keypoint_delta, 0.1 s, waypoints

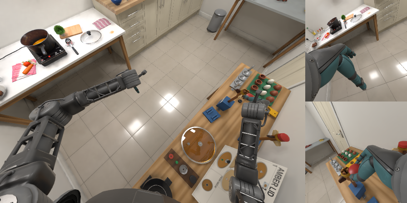R 589 561 268, 19 66 73, 97 0 -25, 25, tips 14 19 124, 15 72 125, 7 45 63, -10 42 56. L -140 597 362, 14 99 1, 75 -10 -65, 96, tips 15 12 123, 21 -106 124, 4 -106 125, -13 -107 122. Base. Camera 854, 0 92 39, 100 0 0

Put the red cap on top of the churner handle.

R504500511517500495487500501t502513498i502487498m500500500r500500501 L500499500 B500500500
